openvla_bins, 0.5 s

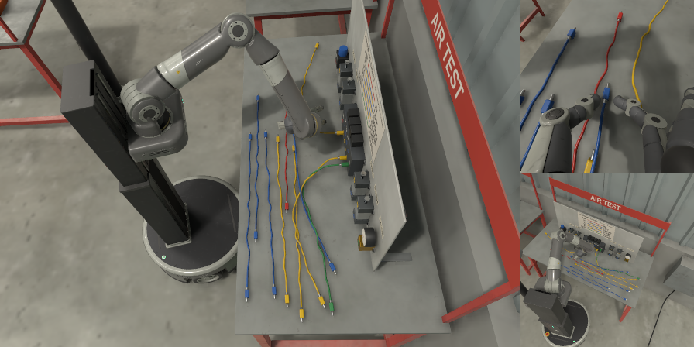R 140 -220 1633, -9 -18 98, 97 -23 5, 21, tips 0 -23 176, 30 125 157, 0 21 178, -30 125 157. Base. Camera 1368, -8 -49 -87

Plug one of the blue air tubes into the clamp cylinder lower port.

134 124 146 128 130 129 36 128 128 128 128 128 128 128 128 128 128 128 128 128 128 128
